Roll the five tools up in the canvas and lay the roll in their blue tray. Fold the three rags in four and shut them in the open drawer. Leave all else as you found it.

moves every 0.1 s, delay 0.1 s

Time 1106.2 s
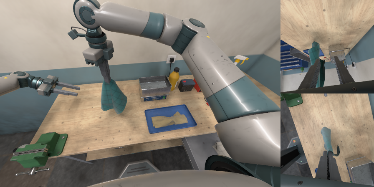C549 R460582346495600501527500596002e546533349 L398619359587549512486500599043e342561269 E492548

R528494519500481497500e520495501 L526517491500500496500
R527495518500482497500e520489499 L526516491500500496500
R525494517500483498500e519488498 L525515491500500497500
R523495515500485498500e515494499 L524514492501500497500
R520495513500486498500e512500500 L521512493501500497500
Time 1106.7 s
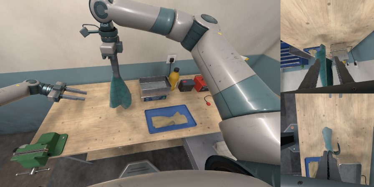C549 R471581354498600500501500600002e555530349 L408627356589544512487500599043e342565268 E492548

R517496511500489498500e508499500 L518510494
R513497508500491499500e507495499 L514508495500500498500
R509498505 L509504496
L505501497
R503498499501499500500
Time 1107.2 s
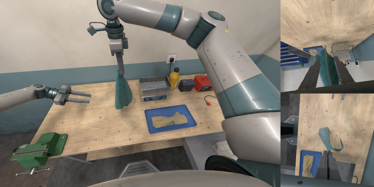C549 R476580358500600499487501599002e559528348 L414631354591541512487500599043e342568268 E492548

hold
hold
hold
hold
hold
